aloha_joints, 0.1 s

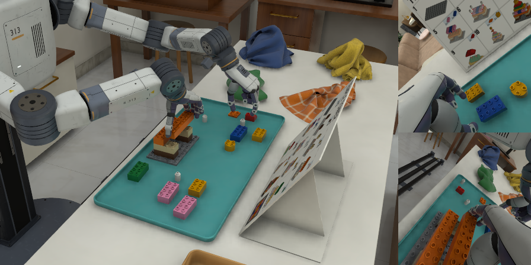R joints 79 16 -78 75 98 -65 -36, 574 59 93, 0 0 -100, 1 100 0, 96, tips 15 -22 117, 21 117 118, 4 116 120, -13 108 121, -28 105 102. L joints 63 33 -51 78 44 -74 30, 710 224 85, 0 0 -100, -100 5 0, 30, tips 15 -15 124, 15 -78 125, 6 -44 74, -10 -40 66, -21 -39 59. Torso joints 600. Camera 1073 -1005 800, -32 78 -53, 92 39 2
[1.102, 0.578, -0.891, 1.360, 0.766, -1.293, 0.519, 0.31, 0.015, -0.015, 0.124, 0.015, -0.078, 0.125, 0.006, -0.044, 0.074, -0.010, -0.040, 0.066, -0.021, -0.039, 0.059, 1.378, 0.283, -1.358, 1.302, 1.717, -1.134, -0.633, 1.00, 0.015, -0.022, 0.117, 0.021, 0.117, 0.118, 0.004, 0.116, 0.120, -0.013, 0.108, 0.121, -0.028, 0.105, 0.102, 0.600]

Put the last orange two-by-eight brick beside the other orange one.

[1.102, 0.578, -0.891, 1.359, 0.766, -1.293, 0.519, 0.31, 0.015, -0.015, 0.124, 0.016, -0.078, 0.125, 0.007, -0.044, 0.074, -0.010, -0.040, 0.066, -0.022, -0.039, 0.059, 1.351, 0.280, -1.349, 1.278, 1.733, -1.134, -0.670, 1.00, 0.014, -0.015, 0.119, 0.021, 0.105, 0.123, 0.004, 0.109, 0.122, -0.013, 0.107, 0.121, -0.028, 0.106, 0.101, 0.600]
